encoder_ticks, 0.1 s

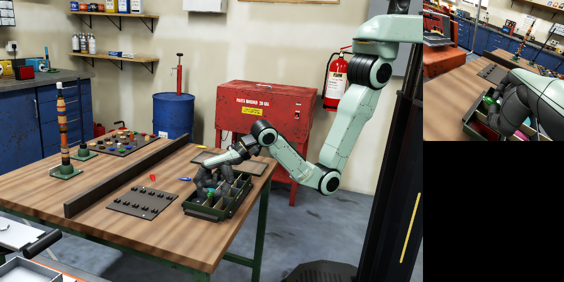R joints -36 13 119 -13 -88 40, 557 315 57, 10 31 -95, 99 -7 9, 3, tips 22 39 129, 25 70 131, 8 54 76, -13 51 68. Torso joints 493. Base. Camera 396 1270 562, 16 -93 -32, -98 -19 5
1644,2192,3402,1895,1044,2506,3,22,39,129,25,70,131,8,54,76,-13,51,68,493,0,0,2048

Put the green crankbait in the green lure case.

1642,2167,3395,1888,1075,2523,0,23,46,126,26,64,128,8,53,76,-13,51,68,494,0,0,2048
